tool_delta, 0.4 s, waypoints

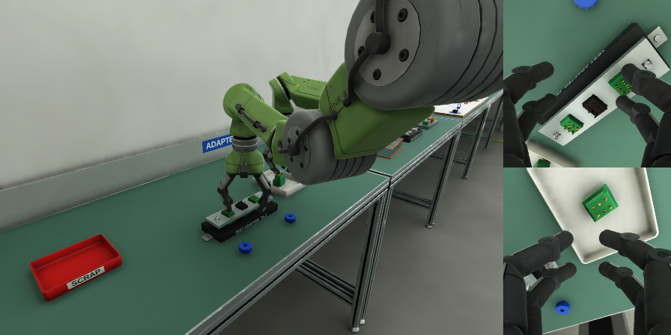R 94 373 874, 0 100 -1, 93 0 37, 24, tips 18 -20 146, 18 20 146, -18 20 146, -18 -20 146. L -17 377 650, 0 100 0, -100 0 2, 65, tips 18 40 147, 18 -40 147, -18 -40 147, -18 40 147. Base. Camera 459, 0 39 92, 100 0 0

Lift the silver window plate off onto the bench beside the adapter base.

R539518500501501530502t500499500i500501500m500501500r500499500 L457511498500500573501t500500500i500500500m500500500r500500500 B500500500
